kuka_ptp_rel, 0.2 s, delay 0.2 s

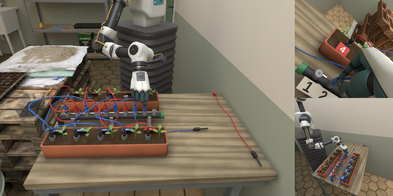R joints -5 35 105 6 -72 51, 416 -453 112, 2 -1 -100, 77 -63 3, 0, tips 16 40 123, 16 54 124, 7 44 64, -10 41 57, -21 41 52. Torso joints 439. Base. Camera 922 -945 586, -60 60 -53, 70 71 1

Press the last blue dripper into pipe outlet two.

PTP_REL {A1 0.10, A2 0.18, A3 0.42, A4 0.18, A5 -0.50, A6 0.05}
SET_thumb({thumb_x -1.9, thumb_y -22.2, thumb_z 9.1})
SET_index({index_x -3.8, index_y 20.8, index_z 9.0})
SET_middle({middle_x 0.0, middle_y -0.1, middle_z 4.0})
SET_ring({ring_x 0.2, ring_y -2.3, ring_z 6.2})
SET_little({little_x -0.7, little_y -0.2, little_z 2.3})
